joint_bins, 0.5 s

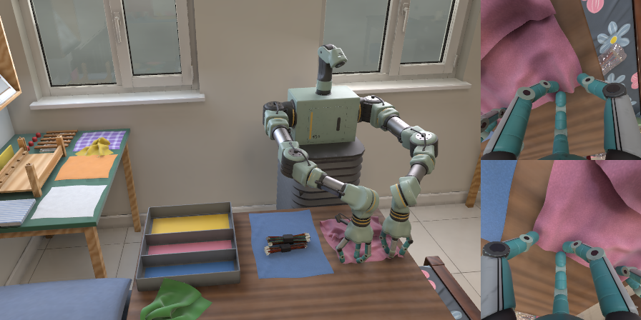R joints 84 4 -92 49 -123 100 103, 626 -37 15, 1 1 -100, -2 100 1, 31, tips 0 -47 147, 10 6 147, -10 6 147. L joints 90 12 -105 58 -110 92 109, 619 94 17, 0 -1 -100, -2 100 -1, 25, tips 0 38 150, 11 -6 147, -10 -6 147. Torso joints 239. Base. Camera 1656 -543 973, -88 10 -47, 12 99 -2

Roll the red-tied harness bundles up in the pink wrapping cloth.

128 128 128 128 128 128 128 56 128 128 128 128 128 128 128 128 128 128 128 128 128 128 128 128 11 128 110 124 128 128 128 128 128 128 128 128 128 128
